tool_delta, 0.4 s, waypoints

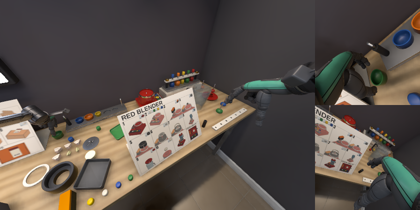R 293 242 270, 0 100 0, -26 0 97, 96, tips 15 -12 123, 23 106 124, 6 106 125, -10 40 66, -21 39 60. L -619 510 395, -19 97 -14, 61 1 -80, 58, tips 15 -10 124, 23 -83 125, 6 -84 125, -10 -40 66, -21 -39 59. Base. Head 0 36. Camera 573, 0 63 78, 100 0 0

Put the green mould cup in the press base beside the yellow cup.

R500500500t500500500i500500500m500500500r500500500l500500500 L507501538500500500501t500500500i500500500m500500500r500500500l500500500 B500500500 E499499
